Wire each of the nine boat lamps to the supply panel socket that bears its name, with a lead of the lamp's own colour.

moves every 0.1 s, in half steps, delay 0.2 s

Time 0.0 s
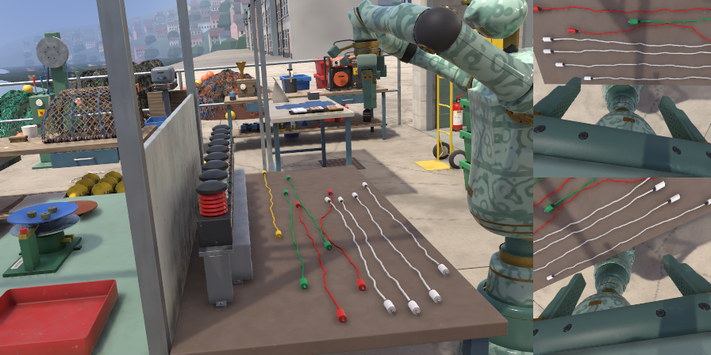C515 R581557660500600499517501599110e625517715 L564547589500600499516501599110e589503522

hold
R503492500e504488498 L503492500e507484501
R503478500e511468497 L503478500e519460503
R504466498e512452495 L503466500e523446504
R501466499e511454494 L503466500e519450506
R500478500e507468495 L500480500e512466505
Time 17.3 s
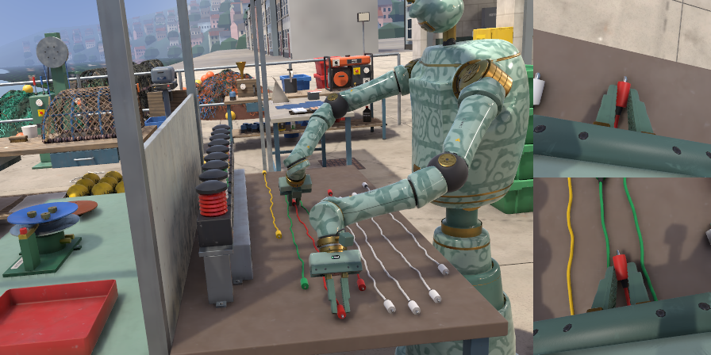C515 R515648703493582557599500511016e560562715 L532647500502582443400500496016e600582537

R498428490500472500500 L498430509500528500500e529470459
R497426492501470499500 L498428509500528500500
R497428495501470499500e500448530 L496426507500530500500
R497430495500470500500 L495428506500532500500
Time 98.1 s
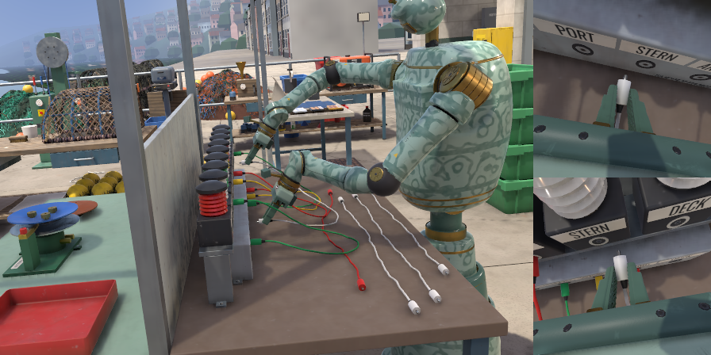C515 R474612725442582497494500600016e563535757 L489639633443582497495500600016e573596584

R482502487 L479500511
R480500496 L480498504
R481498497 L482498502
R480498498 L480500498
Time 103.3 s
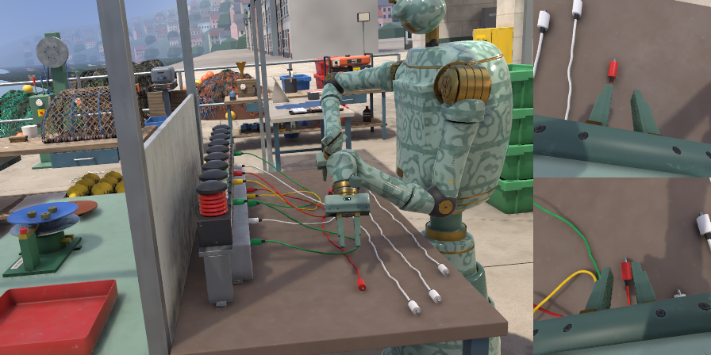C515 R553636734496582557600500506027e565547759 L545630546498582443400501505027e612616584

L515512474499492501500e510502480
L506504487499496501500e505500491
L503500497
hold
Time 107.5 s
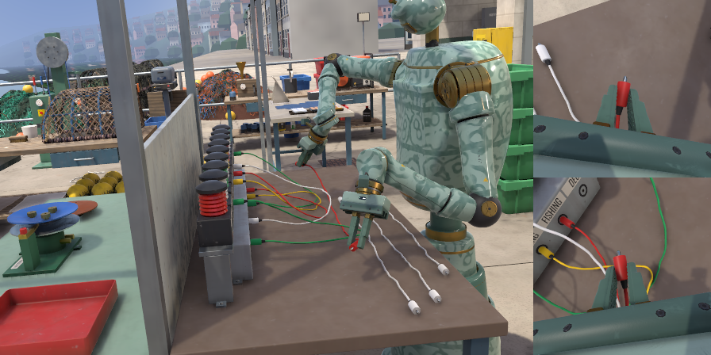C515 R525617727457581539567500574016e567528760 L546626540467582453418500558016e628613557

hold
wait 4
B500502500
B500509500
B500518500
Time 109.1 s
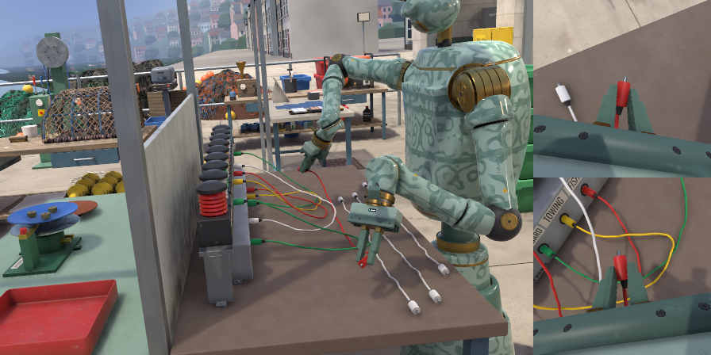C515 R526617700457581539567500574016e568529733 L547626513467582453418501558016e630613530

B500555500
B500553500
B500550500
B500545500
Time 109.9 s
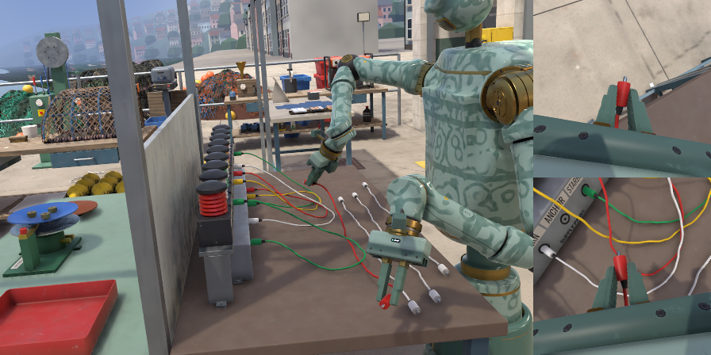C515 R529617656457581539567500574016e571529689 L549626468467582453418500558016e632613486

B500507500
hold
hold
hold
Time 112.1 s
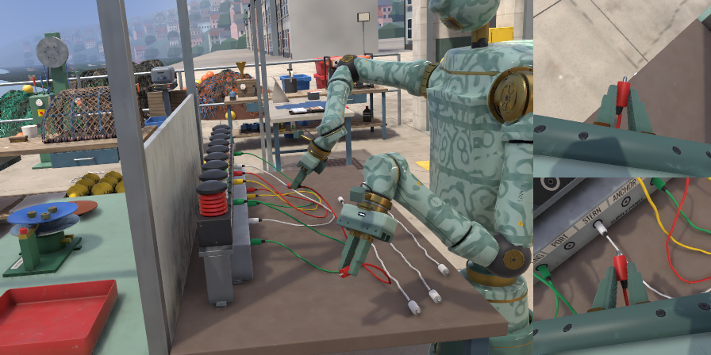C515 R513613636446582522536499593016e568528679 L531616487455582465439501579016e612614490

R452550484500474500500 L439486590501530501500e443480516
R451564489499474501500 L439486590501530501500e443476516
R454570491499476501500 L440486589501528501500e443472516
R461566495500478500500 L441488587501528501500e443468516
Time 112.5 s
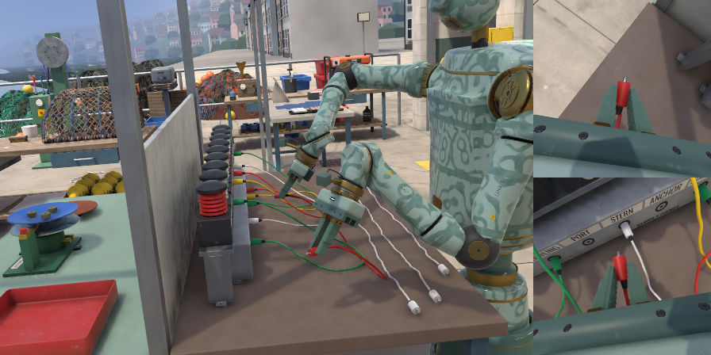C515 R502620631443582509515499599016e565535677 L518612506448582475457501590016e599610495

R467556495500482500500e494550489 L440488586501528501500e444466515
R476540497500488500500e500544494 L437490577501528501500e443460510
R487526499500492500500e500524497 L434496565501526501500
R494512500e498508496 L436500545503520500500
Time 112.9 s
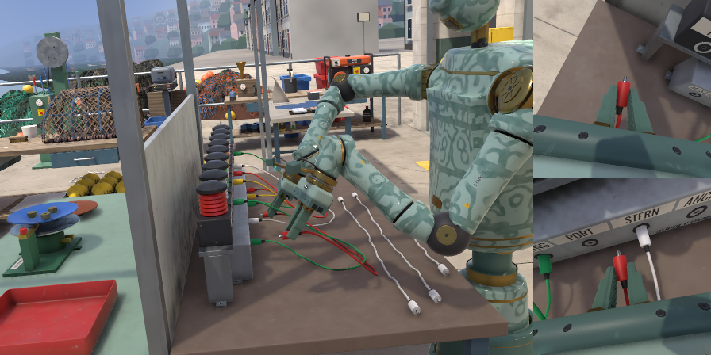C515 R493634629443582499498499600016e562544672 L504609525444582486477501597016e586603499

R500504500 L443504525503514500500
L457504512501510501500
L472506502501506501500
L486504498
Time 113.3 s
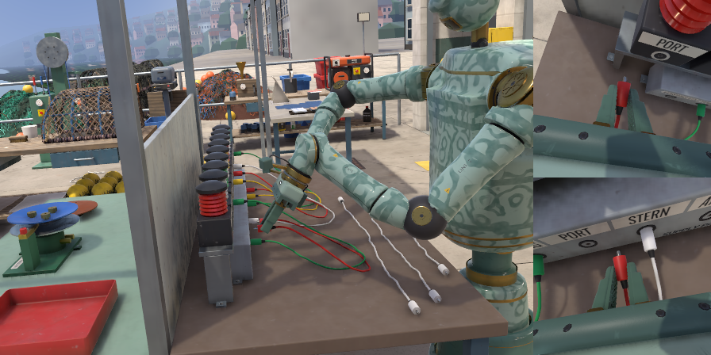C515 R491637629443582497494500600016e562547672 L490609536443582495492501600016e575594501

hold
hold
hold
R500500494 L498500506
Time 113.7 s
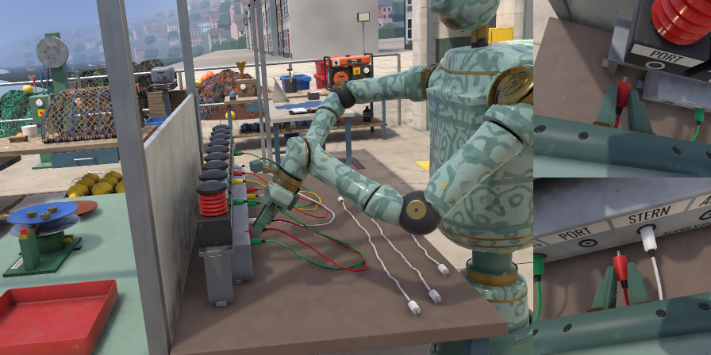C515 R491638629443582497495499600016e562548671 L486610536443582497495500600016e573592500

R498502485 L495502514
R497506473 L490504526
R495508463 L485506535
R492508461 L481506537
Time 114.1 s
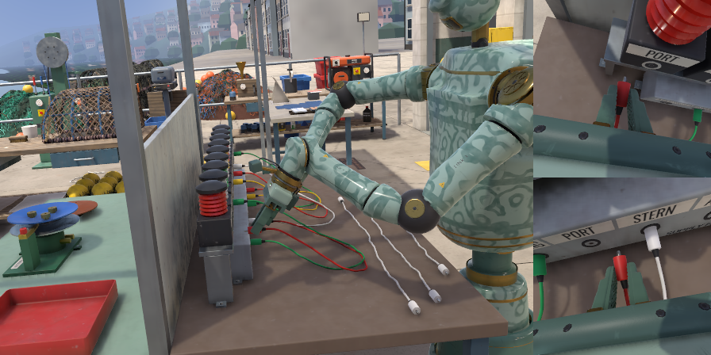C515 R491638627443582498495499600016e561548670 L485611538443582497494500600016e573592501

R488506462 L481504531
R487504472 L480502522
R485502484 L481500510
R484500491 L480498504
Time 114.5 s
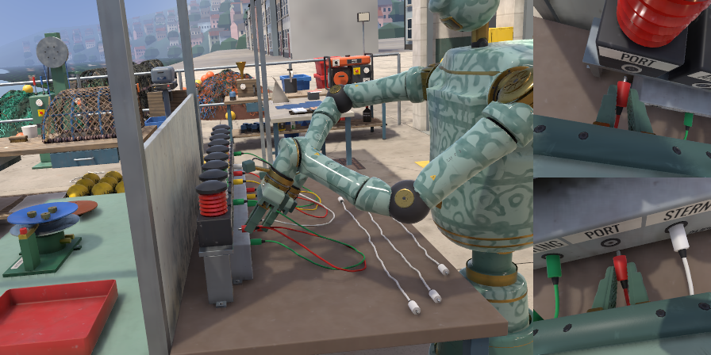C515 R488640619443582498495499600016e557550664 L481612545443582496494500600016e570588507

R483500495 L482498500
R483498498 L482498500
R483498498 L480500498
R477500499499498501500 L477500499
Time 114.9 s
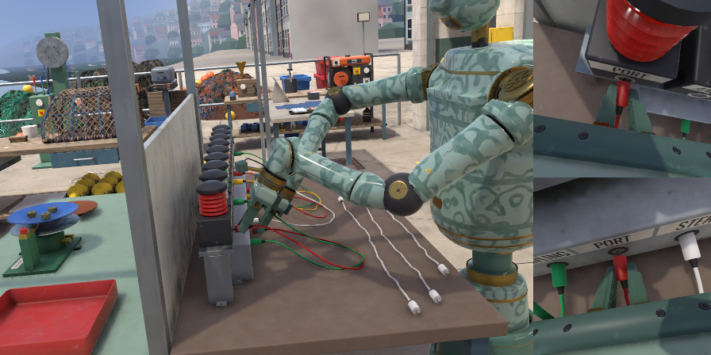C515 R485640617443582498495499600016e555551661 L477612546443582497494500600016e567585509

R473500497 L473500497
R472500499 L472500499
R469500499 L474500499
R467500498
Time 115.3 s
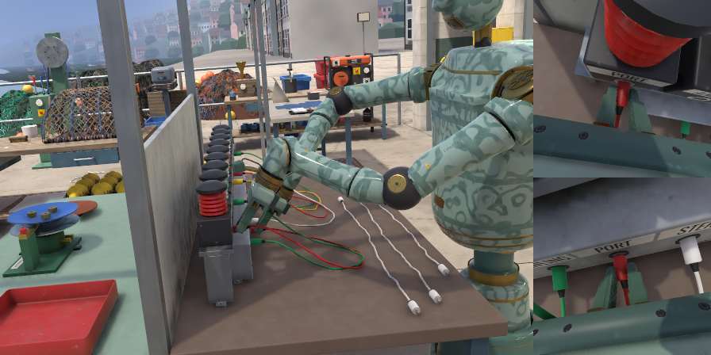C515 R484640617444583497494500600016e555551659 L476612546444583496494501600016e566582510

R473500497
hold
hold
R483500498 L484500499
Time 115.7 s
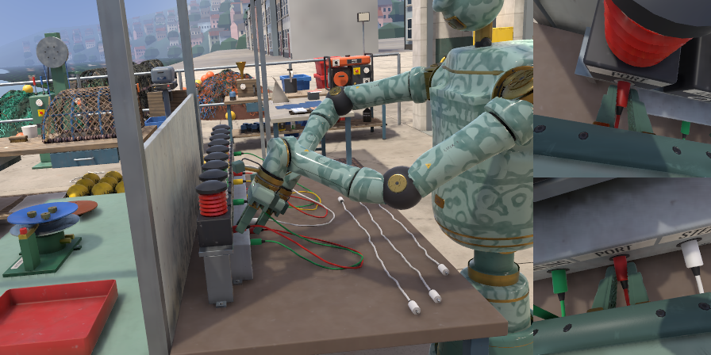C515 R483640617444583497494500600016e554552658 L476612546445583496494501600016e565582510

R493498499 L493500499
R500498500 L500500500
R506498500 L506500500
R506498500 L506500500
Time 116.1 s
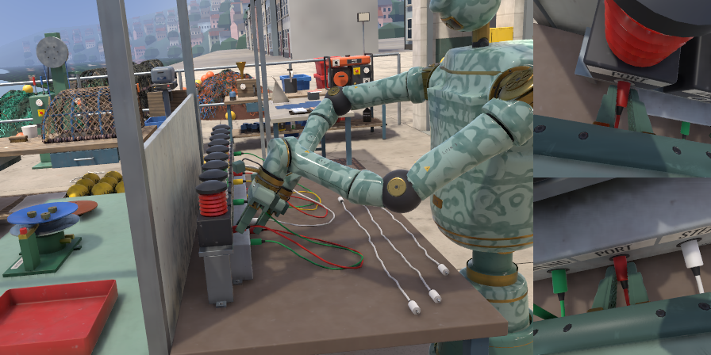C515 R483640617443582497494500600016e554551659 L476613546444583496494500600016e566583510

R506498500
hold
hold
R506498500500500500511 L506500500500500500511
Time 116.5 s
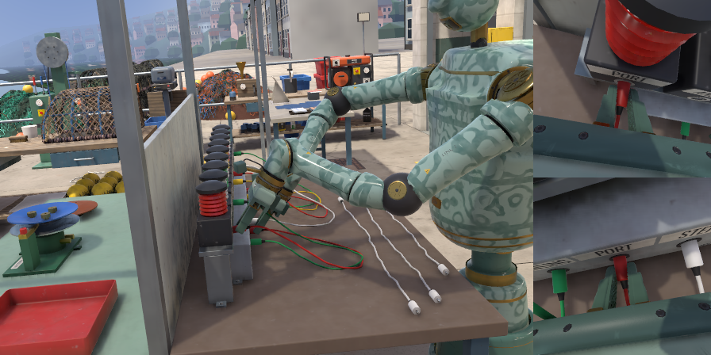C515 R483640617442582497494500600016e555551660 L476613546442582497494500600016e567585509

R504498498 L506498500
R508490500 L508490500
R513480501501502499500 L513482498
R523468504501506499500 L524470497501496499500e504506496
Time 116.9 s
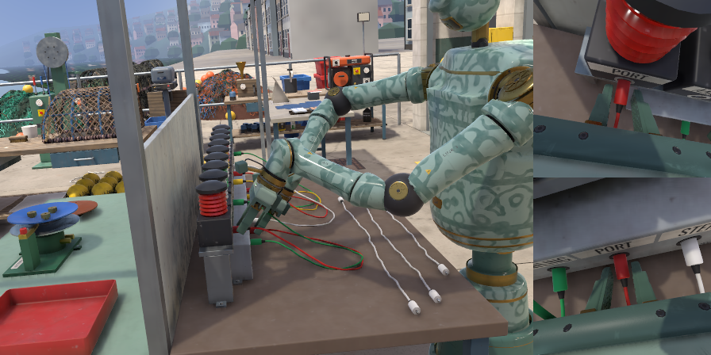C515 R483640617442582497494500600027e555552660 L477612546442581497494500600027e567585509

R533454505500512500500 L535460494501490499500e507510501
R543438506500520500500 L546460485499482499500e515520508
R549430508500526500500 L552468471499476499500
R553432510500532500500 L554486454500470500500
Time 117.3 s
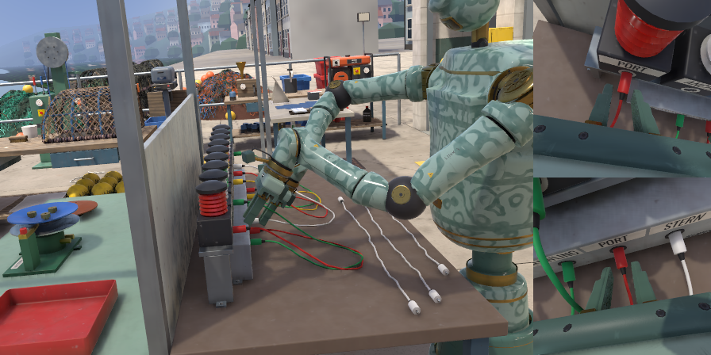C515 R489632618442582501501500600027e556547664 L483605545443582494489500599027e568587509

R553436512500536500500 L556502443500464500500
R551448518501538499500 L557514436499462499500
R549462523501538499500 L557518433499462499500
R550480528500538500500 L557520430499462499500
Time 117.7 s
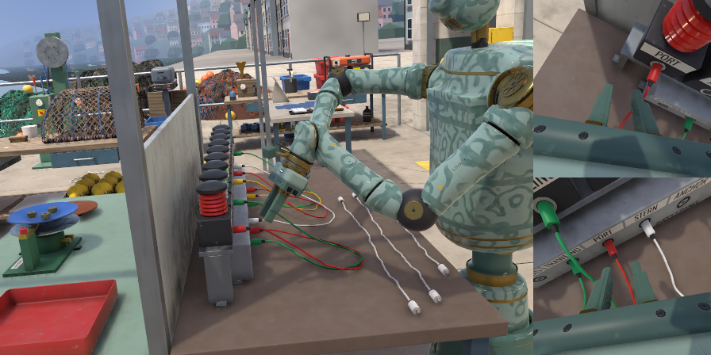C515 R500618620444582514525500597027e558537668 L494603535445582482467499594027e575594510

R550492534500538500500 L557520430499460499500e544532507
R547498537501538499500 L557520433499460499500e543528506
R547502537501538499500 L558520434499462499500
R549502535500538500500 L560520433499462499500
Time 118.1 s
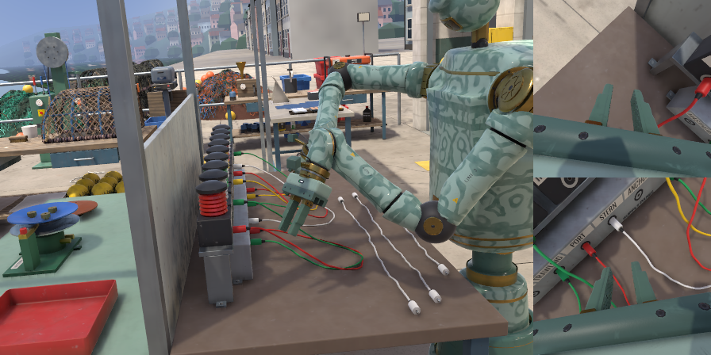C515 R511614627450582529551500586027e560533669 L507608521453582467442500581027e585603512

R550500537500538500500 L558520431499462499500
R550504537501538499500 L560522433499462499500
R552508538501538499500 L561524431500464500500e541520499
R555518538500538500500 L561526431500466500500e542520489
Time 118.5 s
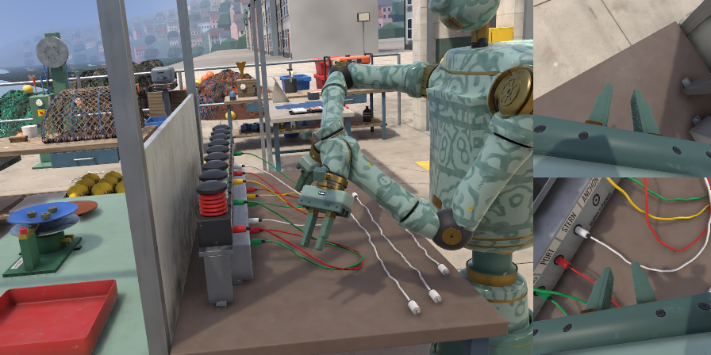C515 R521614635461582542573500568027e561533671 L519612506464582455422500563027e594608514

R558528541500538500500 L562528430499468499500e543518488
R562540542501536499500 L564530431499470499500e546518485
R563548543500536500500 L565532430499472499500e548518479
R563550543500536500500 L562532430499474499500e548516476
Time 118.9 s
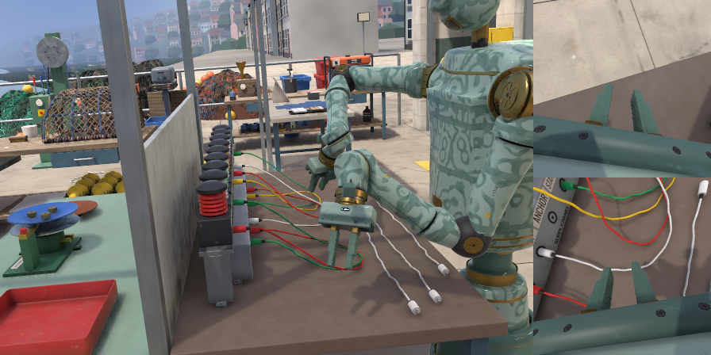C515 R533619643474582551589500545027e563535674 L532618491476582448409500542027e604612512

R563550543500536500500 L562532430500474500500e548512473
R557546538500534500500 L564532431500474500500e548510473
R550540531499528499500 L565532430500474500500e548508473
R535528523499520499500 L564532431500474500500e547506475
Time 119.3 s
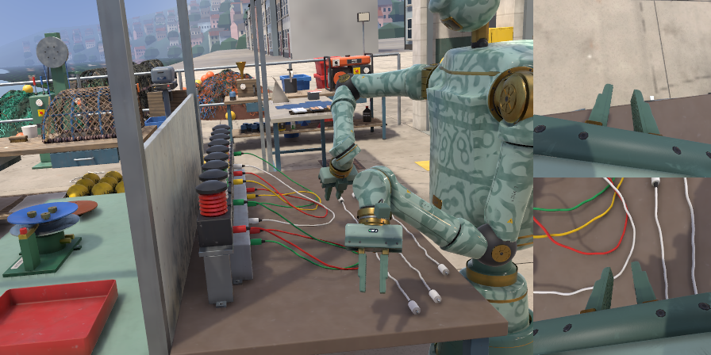C515 R547630653489582557598500519027e567543679 L546625476487582444403500523027e615616507

R522518514500512500500 L564532431499474499500e544504475
R512508505500506500500 L556528440499478499500e540502476
R504502501 L545524449500482500500e531500480
L535516464500486500500e523498486
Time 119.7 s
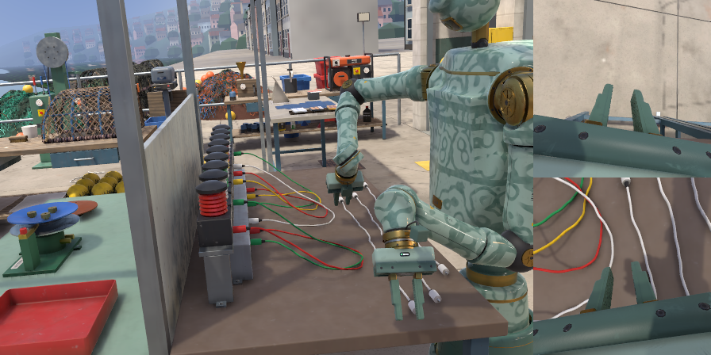C515 R554636657497582557600500506027e571548682 L560632461498582442400500504027e625617501

L523510477500490500500
L512504489
hold
L500500500
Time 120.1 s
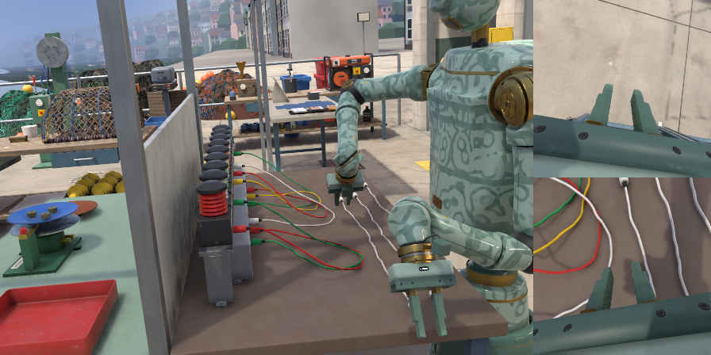C515 R554636657497582557600500505027e571548682 L566635454503582443400500494027e631617498

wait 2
B499495500
B498487500
B497478500
B495470501
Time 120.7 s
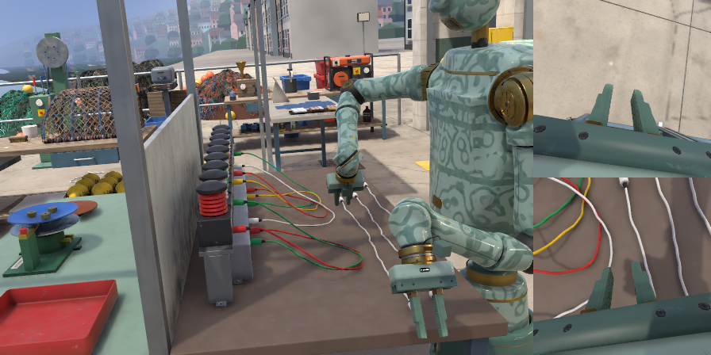C515 R554636658497582557600499506027e571548683 L567636455503582443400500495027e631617498

B494463501
B493458501
B493455501
B493454501
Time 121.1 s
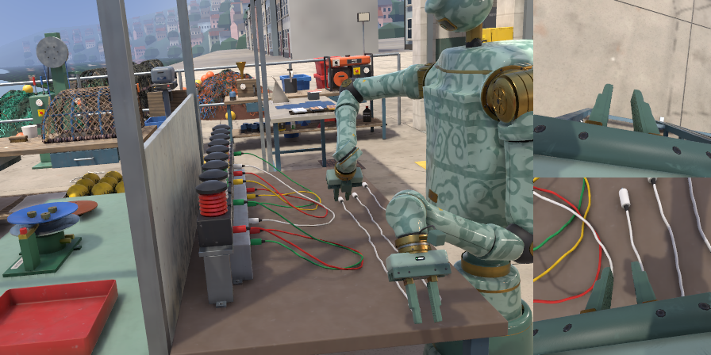C515 R556636672497582557600500506027e572548695 L568636469503582443400500494027e633617511

B493454500
B493457500
B494461501
B495467501
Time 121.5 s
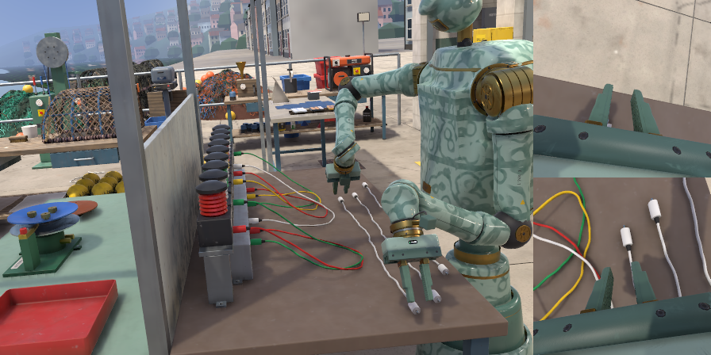C515 R558636693497582557600500506027e574548715 L570636489503582443400500494027e635617531

B496475500
B497484500
B499492500
hold
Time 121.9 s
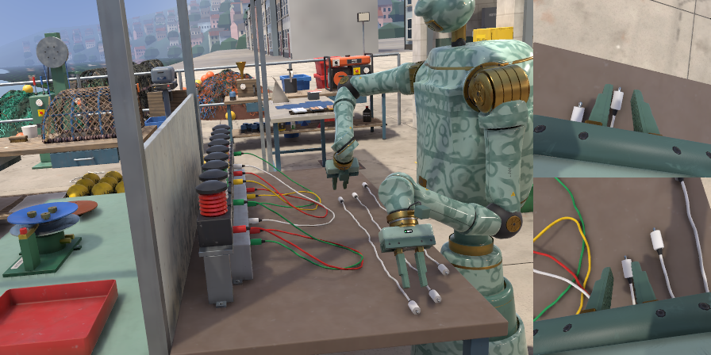C515 R559636706497582557600500506027e575548730 L572635503503582442400500494027e636617545

hold
hold
hold
R503510500 L501510501
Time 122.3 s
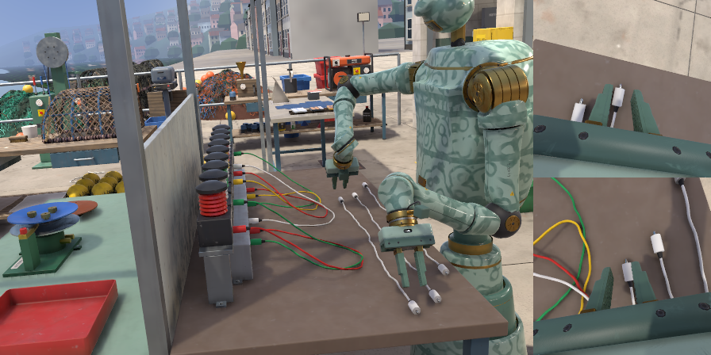C515 R559636707497582557600500506027e575548732 L572636503503582443400500494027e636617547

R504524498 L500524500500502500500
R505538497 L500538500500504500500
R505548497 L499548501500504500500
R504546498 L500546503e520496475
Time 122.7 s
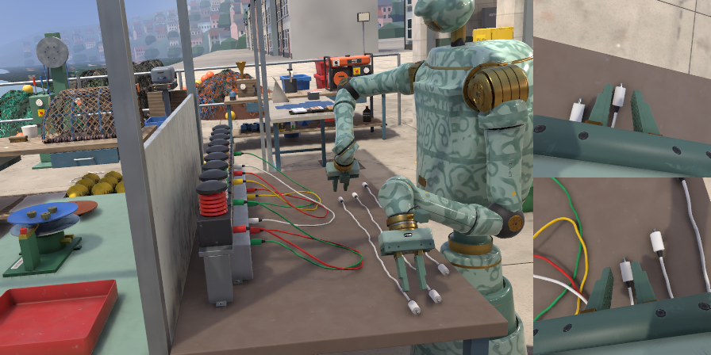C515 R559640707497582557600499506027e575550731 L572639503503582443400500495027e638617546

R503536497 L501536501
R501524499 L500524500
R500514500 L500512500
L500504500
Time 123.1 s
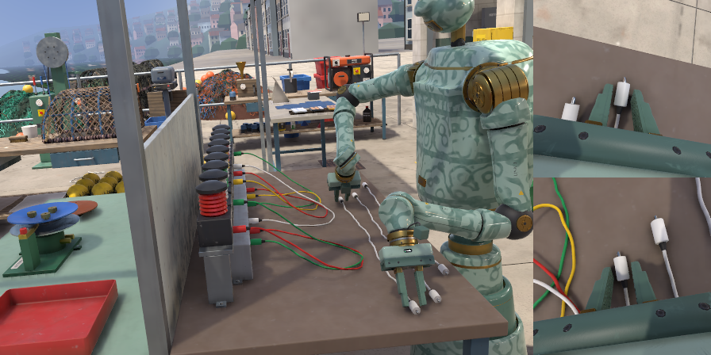C515 R560649706497582557600499506027e574556728 L572648504503582442400500496027e642616542

hold
R500500500500500500473 L500500500500502500473
hold
hold
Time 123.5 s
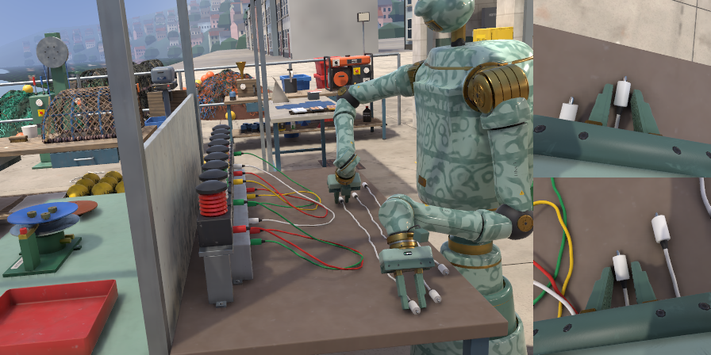C515 R560650706497582557600499506022e573557728 L572649504502582442400500496027e642616541

hold
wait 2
R500490497499496501500 L500494500500504500500
R498478496499494501500 L499484504500510500500
R495464493500488500500e490470496 L499472507500518500500
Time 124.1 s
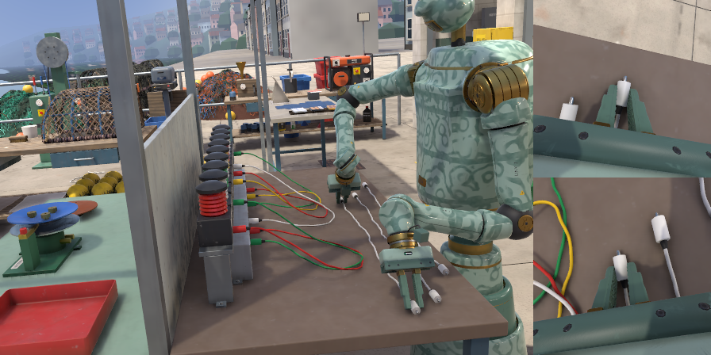C515 R560650706497582557600500506016e573557727 L572649504502582442400500497016e642616541

R487452491503482500500e486458495 L498460509500524500500
R474444487503478500500e489454498 L495454509500530500500
R462440488500474500500e495450503 L494454510500536500500
R454442489500470500500 L494456510500538500500
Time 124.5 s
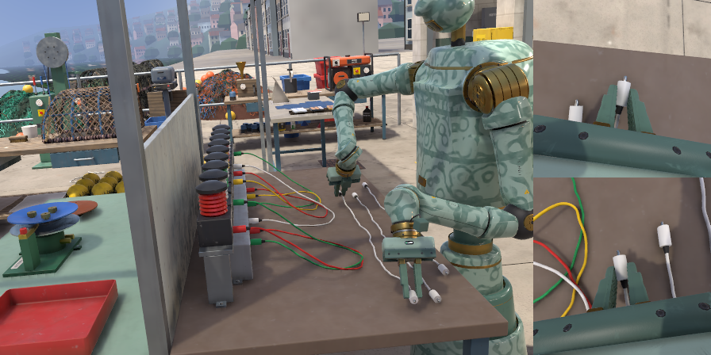C515 R558641704490582557598500517016e572551728 L571642505493582443401500512016e645615539

R450444490501468501500 L495460512500536500500
R447444490501468501500 L495464509500534503500e522482458
R447446490501468499500 L496470507501528501500e519482458
R453452490501472499500 L498480506500520500500e511486472
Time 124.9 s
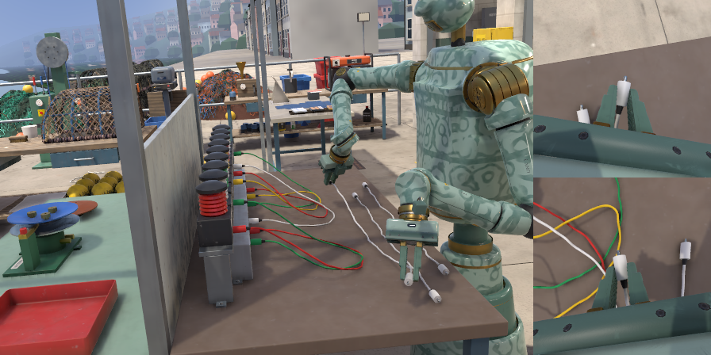C515 R547629702477582553592500539016e571541728 L570633508477582447408500539016e650613532

R460458494501476501500 L499488504500512500500
R471470496500482503500 L499494501500506500500
R481482497500488500500 L500496500
R491492498
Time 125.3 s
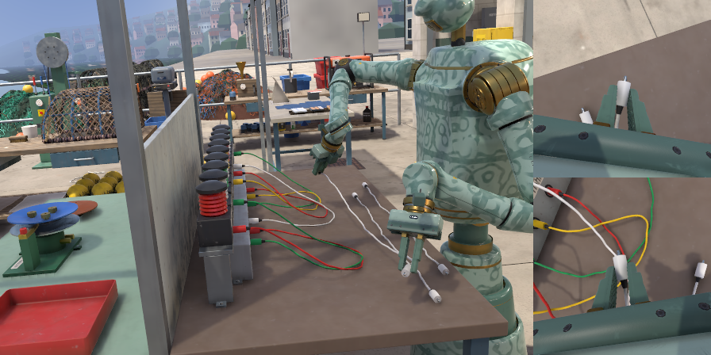C515 R538619700467582548582500557016e573533730 L569629509470582451414499551016e653610526

hold
R500498500
hold
hold
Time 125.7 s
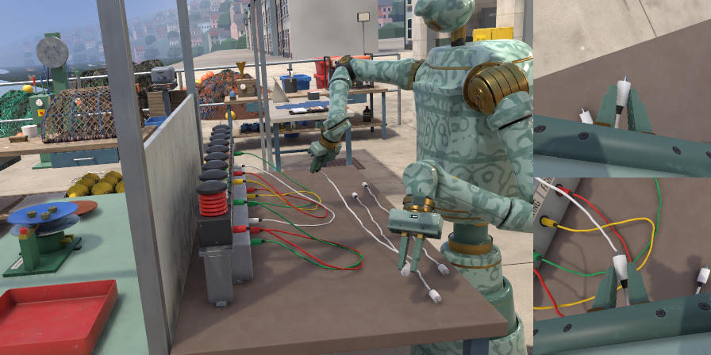C515 R536617700466582546580499560016e574531730 L569629509470582451414500551016e653610526

hold
hold
hold
B501503500
B504514500
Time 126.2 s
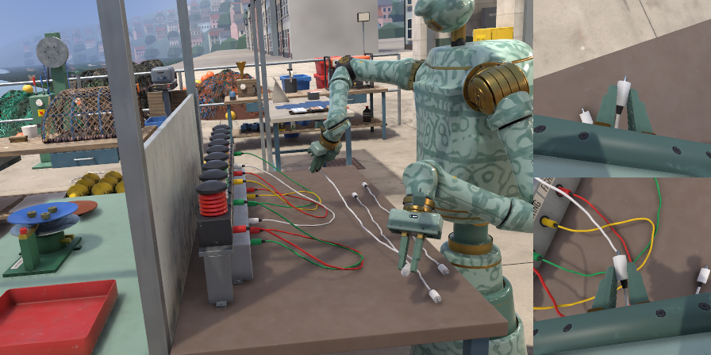C515 R536617700466582546580499560016e574531730 L569629509470582451414500551016e653610526

B508529499
B512541499
B514548499
B514549499
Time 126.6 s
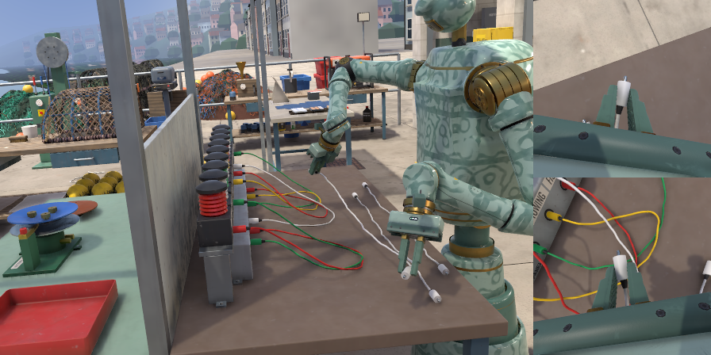C515 R534617692466582546580500559016e573531724 L567629501470582450414500552016e651610519

B513542499
B509530499
B504514500
hold
